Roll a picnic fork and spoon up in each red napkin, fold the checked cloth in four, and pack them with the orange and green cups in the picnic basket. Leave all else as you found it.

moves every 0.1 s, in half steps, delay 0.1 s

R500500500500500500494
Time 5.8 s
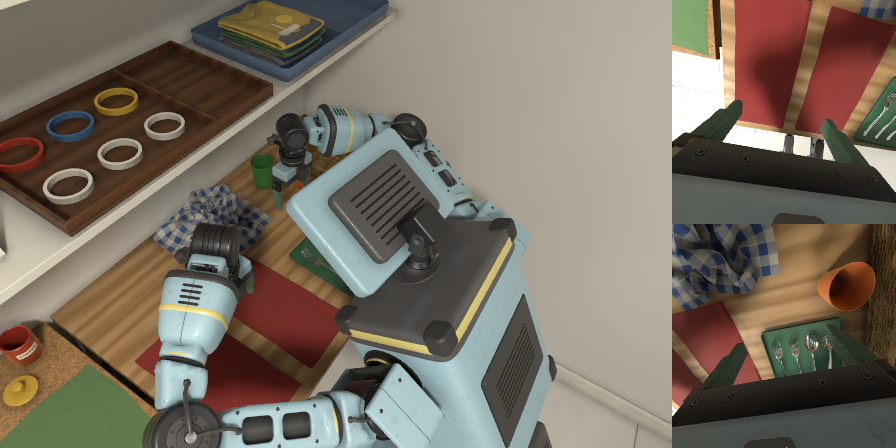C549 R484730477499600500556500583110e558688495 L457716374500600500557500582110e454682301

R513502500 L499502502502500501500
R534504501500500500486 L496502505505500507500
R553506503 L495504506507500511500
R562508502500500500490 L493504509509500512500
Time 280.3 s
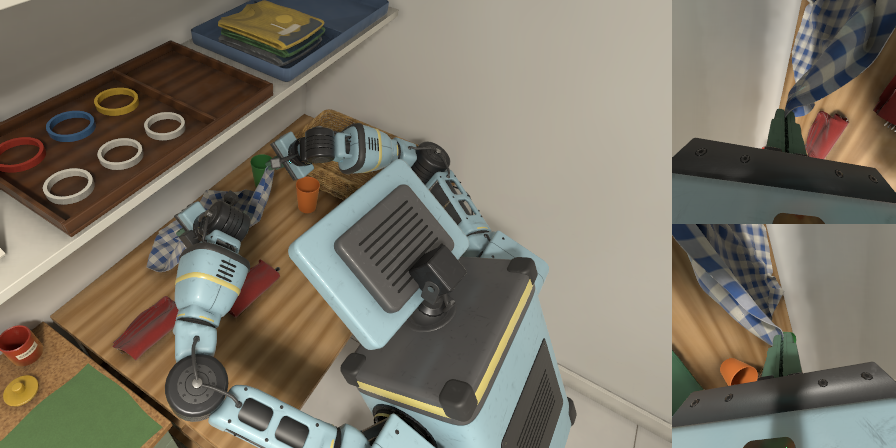C549 R468710486439567542444426538002e573698478 L423710420439567542556574462002e454691323

R480500522 L480500522 B486503500
R477500523 L478500521 B485504500
R477500520 L477498520 B485504500
R480498520 L480498522 B485503499
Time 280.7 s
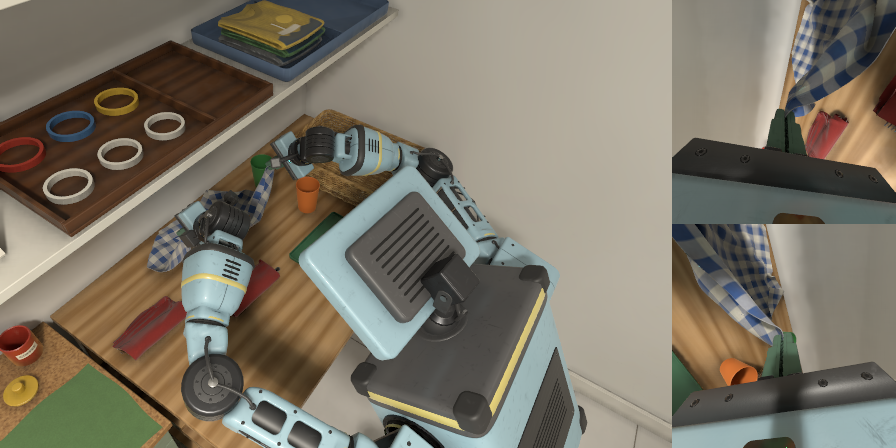C549 R468710486439567542444426538002e574698472 L422710420439567542556574462002e460692323

R480500525 L479500524 B484503499
R479500524 L480500525 B484503500
R478500521 L478498521 B485503500
R478500521 L480500520 B486503500
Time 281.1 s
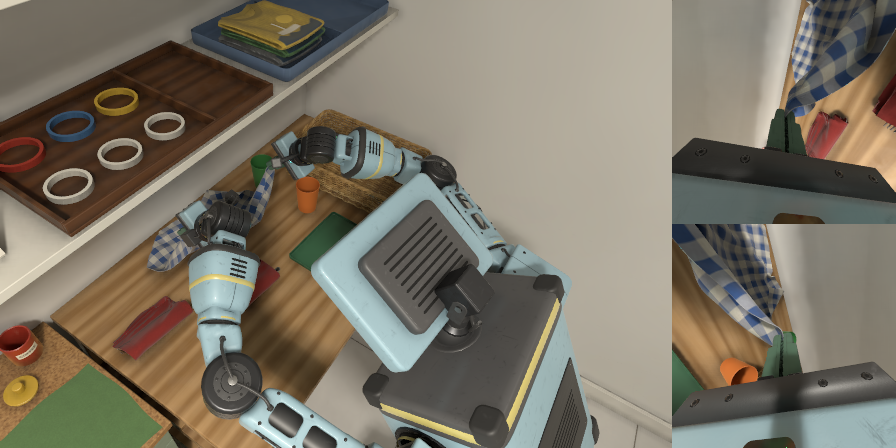C549 R468710486439567542444426538002e574698465 L423710420439568542556574462002e468692324

R481502521 L481500521 B487503500
R482502519 L482500519 B488503500
R483500515 L485498516 B489502500
R486500515 L486500515500500503500 B490502500
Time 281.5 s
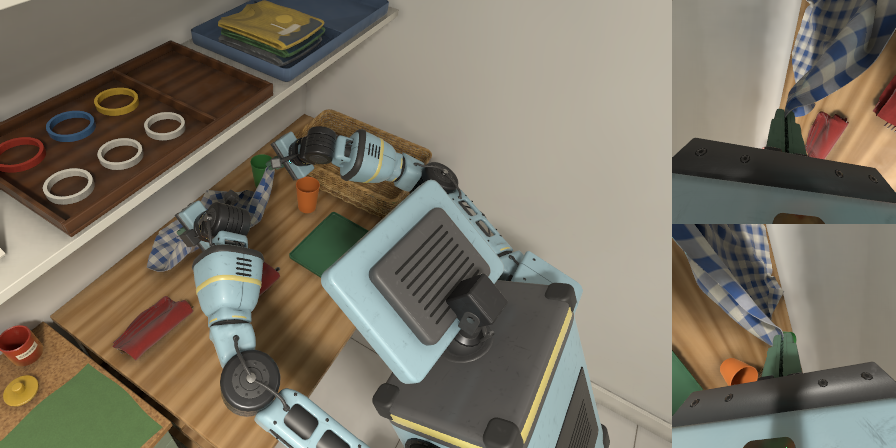C549 R468710486439567542444426538002e574698458 L423710420439568542556574462002e475693326

R489500514 L489500514 B491502500
R491500511 L491500511 B493501500
R492500507 L492500507 B495501500
R493500505 L495500506 B496501500
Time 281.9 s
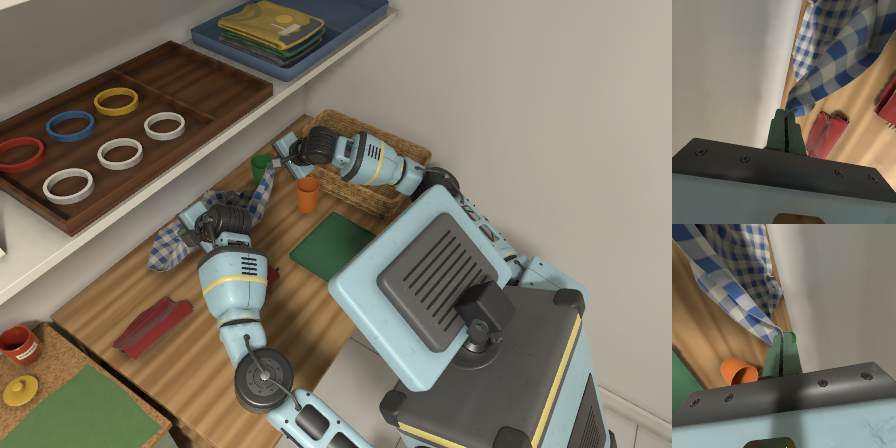C549 R468709486439567542444426538002e574698454 L423710420438567542555574462002e480693327

hold
hold
hold
hold
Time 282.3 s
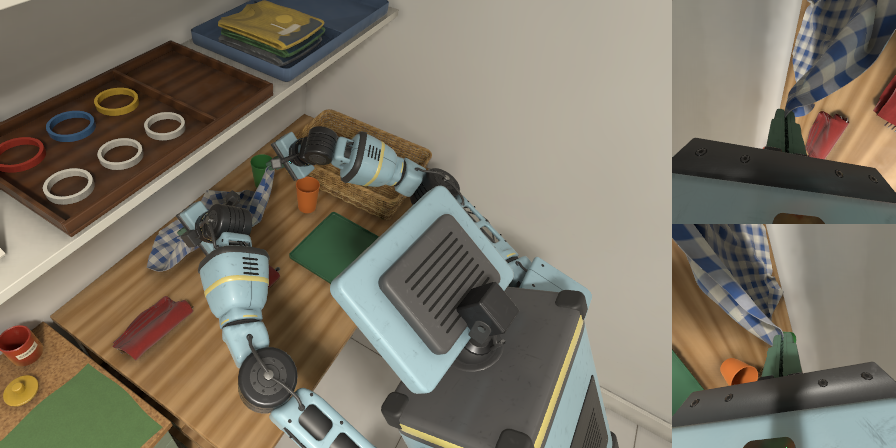C549 R468709486439567542444426538002e574698452 L423709420438567542555574462002e482693327

hold
hold
hold
hold
hold
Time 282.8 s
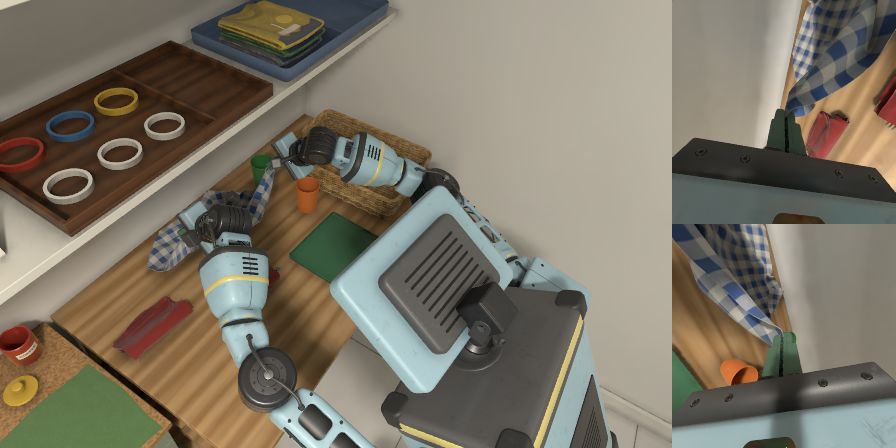C549 R468709486439567542444426538002e574698452 L423710420438567542555574462002e482693327

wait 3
R502482501503500505500 L501482498503500505500
R504464501509500512500 L502464497509500512500
R507450501510500516500 L502452494512500514500
R507446501511500519500 L504448495512502517500
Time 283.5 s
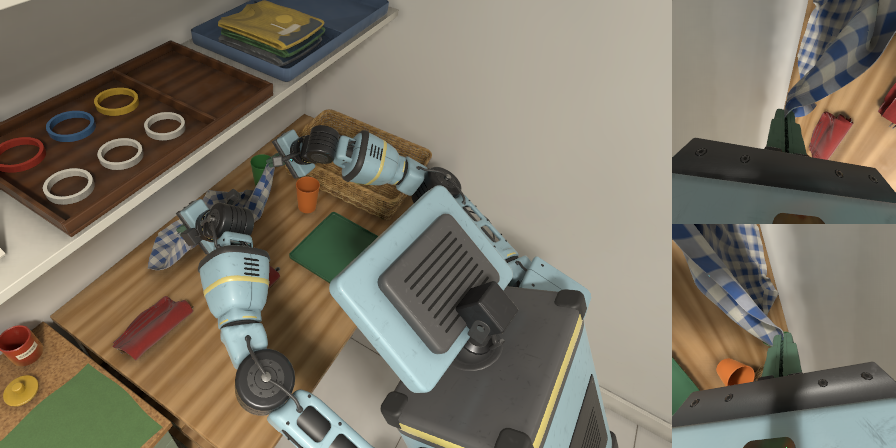C549 R469706486437563544448423535002e576697453 L423706420436563543552578464002e481692325

R510442503512500520500 L503442492514502518500
R513438500514500521500 L505438491514500521500
R514436498517500524500 L507438491516500522500
R516438500517500526500 L509440489519500525500e487484465
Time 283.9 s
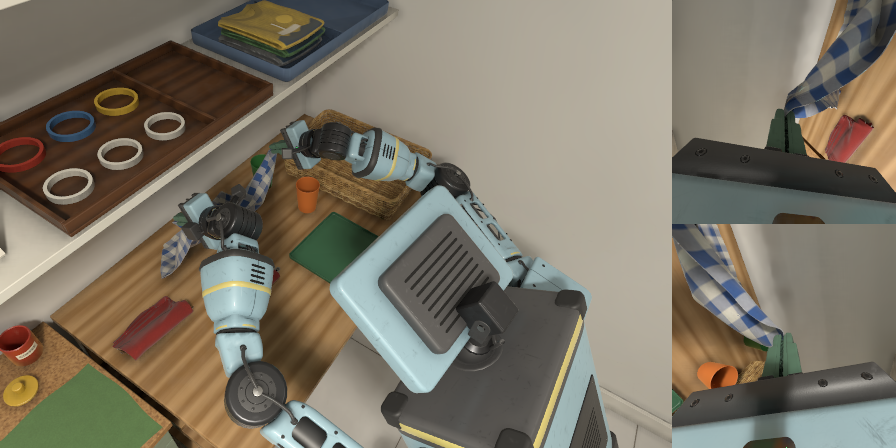C549 R471693486428549549460413528002e582696457 L424693418428549549540587472002e478689319

R515440497517500526500 L508440486519500525500
R517442495516500525500e529496512 L511440486517500524500
R519444495516500522500e530492511 L514444485516500522500
R521448493515500520500e525500510 L514448485514500521500
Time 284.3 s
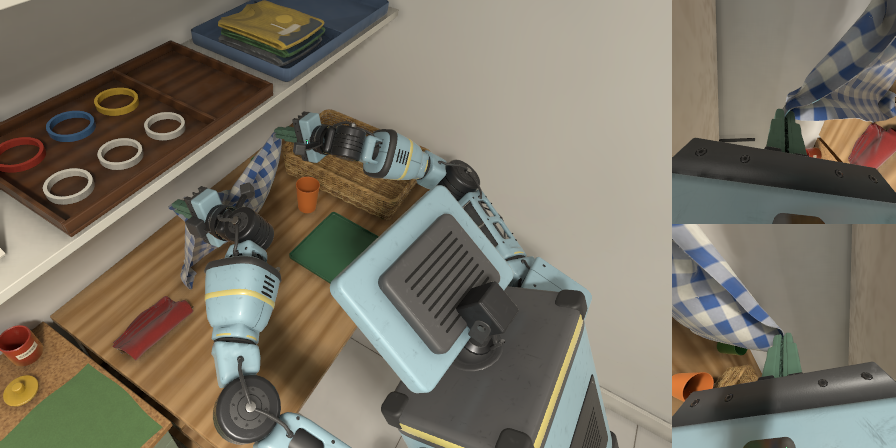C549 R474681485422530554475405517002e589696460 L426681415421530554525595483002e475686312

R519452492512500517500e519504508 L515454487512500517500
R515464494509500515500e513502505 L511464489509500515500
R508478496 L507478495
hold
